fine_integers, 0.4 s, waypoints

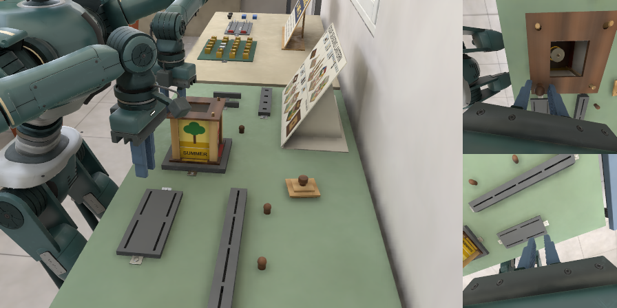R 346 -334 215, 0 0 -100, -18 -98 0, 18. L 313 22 161, 0 1 -100, 97 -25 0, 32. Base. Camera 564 -963 621, -9 86 -51, 99 11 1
34550,-33433,21452,-31268,2758,-43,1795,31289,2171,16117,-24851,-19150,-55,3228,0,0,0

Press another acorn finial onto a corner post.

34528,-33441,21452,-31267,2760,-43,1794,31475,2393,19705,-24693,-19364,-58,3228,-1,2,-2
